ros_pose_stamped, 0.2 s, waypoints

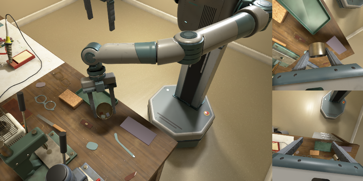R 534 -281 327, 0 0 -100, 0 100 0, 128. L 769 -48 103, 21 30 -93, -83 56 0, 68. Camera 1057 362 829, -49 -41 -77, -65 76 1
right_pose: {position: {x: 0.5343, y: -0.2805, z: 0.3268}, orientation: {x: -0.001, y: -1.000, z: -0.001, w: 0.001}}
right_gripper: {position: 0.1280}
left_pose: {position: {x: 0.7691, y: -0.0478, z: 0.1032}, orientation: {x: -0.462, y: 0.867, z: 0.086, w: 0.165}}
left_gripper: {position: 0.0684}

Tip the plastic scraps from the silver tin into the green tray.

right_pose: {position: {x: 0.5344, y: -0.2796, z: 0.3269}, orientation: {x: -0.001, y: -1.000, z: 0.000, w: 0.000}}
left_pose: {position: {x: 0.7290, y: -0.0928, z: 0.0938}, orientation: {x: -0.558, y: 0.825, z: 0.051, w: 0.077}}
left_gripper: {position: 0.0553}
